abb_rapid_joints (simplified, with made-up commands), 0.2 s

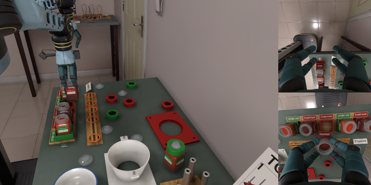R joints 125 38 -118 123 110 -72 -11, 373 -108 157, 1 -1 -100, 5 100 0, 23, tips 19 -19 130, 19 20 130, -19 20 130, -19 -20 130. L joints 93 74 -79 127 -81 101 52, 374 269 191, 0 0 -100, 100 -2 0, 42, tips 19 29 131, 19 -30 131, -19 -29 131, -19 29 131. Torso joints 654. Base. Camera 452 -888 538, 23 83 -51, 97 -25 2
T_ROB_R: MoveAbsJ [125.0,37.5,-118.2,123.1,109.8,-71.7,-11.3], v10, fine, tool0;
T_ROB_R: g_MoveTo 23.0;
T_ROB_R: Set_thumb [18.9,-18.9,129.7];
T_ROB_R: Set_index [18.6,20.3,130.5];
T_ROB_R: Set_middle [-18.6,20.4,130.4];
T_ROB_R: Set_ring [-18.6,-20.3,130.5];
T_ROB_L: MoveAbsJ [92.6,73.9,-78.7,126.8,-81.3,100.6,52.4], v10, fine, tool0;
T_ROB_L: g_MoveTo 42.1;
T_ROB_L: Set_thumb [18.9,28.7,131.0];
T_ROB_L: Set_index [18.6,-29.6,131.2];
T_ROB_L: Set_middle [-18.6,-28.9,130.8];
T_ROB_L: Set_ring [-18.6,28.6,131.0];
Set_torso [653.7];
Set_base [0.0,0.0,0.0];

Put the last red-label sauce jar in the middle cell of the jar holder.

T_ROB_R: MoveAbsJ [123.3,35.7,-119.5,128.9,106.3,-67.3,-6.7], v200, fine, tool0;
T_ROB_R: g_MoveTo 8.1;
T_ROB_R: Set_thumb [18.2,-7.1,125.6];
T_ROB_R: Set_index [18.6,-1.6,121.5];
T_ROB_R: Set_middle [-18.6,-1.5,121.4];
T_ROB_R: Set_ring [-18.6,2.4,121.5];
T_ROB_L: MoveAbsJ [92.6,73.8,-78.7,126.8,-81.4,100.6,52.4], v10, fine, tool0;
T_ROB_L: g_MoveTo 41.7;
T_ROB_L: Set_thumb [19.0,28.6,131.0];
T_ROB_L: Set_index [18.6,-29.2,131.1];
T_ROB_L: Set_middle [-18.6,-29.5,130.9];
T_ROB_L: Set_ring [-18.6,29.0,131.0];
Set_base [0.0,-0.1,0.0];
